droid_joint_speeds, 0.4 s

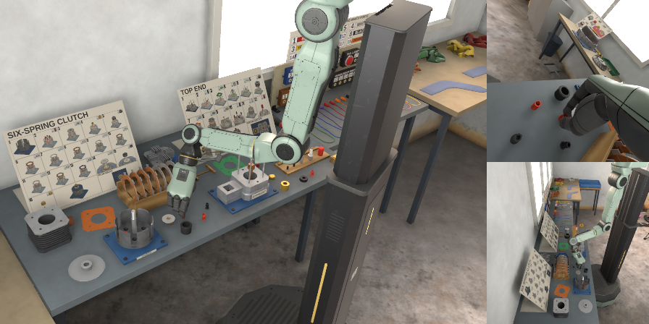R joints -8 -1 84 37 -88 -106, 393 166 31, 6 2 -100, -34 94 0, 0, tips 19 42 149, 22 69 150, 8 53 80, -13 49 71. Torso joints 794. Base. Camera -424 1201 1178, 41 -71 -58, -84 -54 8

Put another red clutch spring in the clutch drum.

[-0.04, -0.04, 0.44, 0.02, -0.26, 0.27, 1.00, 0.000, 0.000, 0.000, 0.000, 0.000, 0.000, 0.000, 0.003, -0.005, 0.000, 0.002, -0.004, 0.000, 0.000, 0.000, 0.000]
